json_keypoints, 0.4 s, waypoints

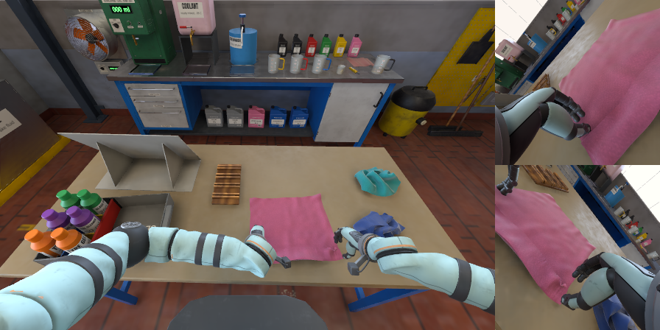R 303 -294 904, -7 -1 -100, 99 11 -7, 34, tips 13 17 105, 18 62 106, 3 64 105. L 331 -37 866, 0 0 -100, -100 0 0, 13, tips 13 -26 105, 17 -52 106, 4 -52 105. Base. Head 0 45. Camera 84 -2 1505, 69 0 -72, 0 -100 0
{"right": {"points": [310.6, -292.4, 1024.0, 275.9, -296.6, 906.1, 329.3, -290.7, 902.4], "thumb": [13.1, 16.5, 104.8], "index": [17.7, 62.5, 105.5], "middle": [3.1, 63.7, 105.4]}, "left": {"points": [331.0, -36.0, 985.8, 313.9, -36.5, 865.8, 347.2, -36.6, 865.7], "thumb": [13.1, -26.2, 104.9], "index": [17.5, -52.0, 105.7], "middle": [3.6, -52.1, 105.3]}, "base": [0.0, 0.0, 0.000], "head": [0.001, 0.785]}

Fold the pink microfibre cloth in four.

{"right": {"points": [330.2, -288.8, 1020.0, 306.7, -290.8, 900.6, 346.6, -288.4, 899.4], "thumb": [13.1, 23.5, 104.8], "index": [17.7, 53.9, 105.6], "middle": [3.1, 55.7, 105.4]}, "left": {"points": [331.0, -36.0, 985.7, 313.8, -36.5, 865.8, 347.3, -36.6, 865.7], "thumb": [13.0, -26.4, 104.9], "middle": [3.6, -52.0, 105.3]}, "base": [0.0, 0.1, 0.000]}
